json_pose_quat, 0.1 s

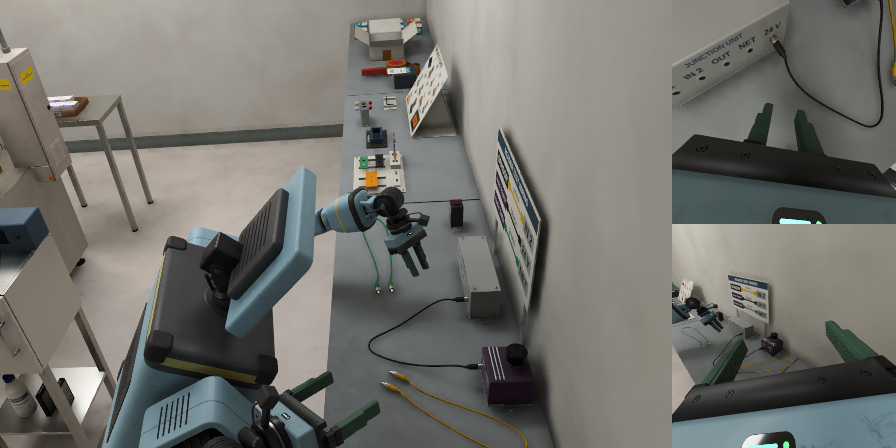R 330 -338 432, 86 50 -7, 50 -82 29, 110. L 603 318 107, 30 -41 -86, -81 -58 -1, 32. Base. Camera 301 -937 1163, 5 82 -57, 99 -12 -9
{"right": {"position": [0.330, -0.338, 0.432], "rotation": [0.081, -0.671, -0.291, -0.677], "gripper": 0.110}, "left": {"position": [0.603, 0.318, 0.107], "rotation": [0.118, 0.856, -0.443, 0.239], "gripper": 0.032}, "base": [0.000, 0.000, 0.000]}

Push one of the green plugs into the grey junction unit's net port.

{"left": {"position": [0.580, 0.353, 0.102], "rotation": [0.149, 0.799, -0.536, 0.229]}}
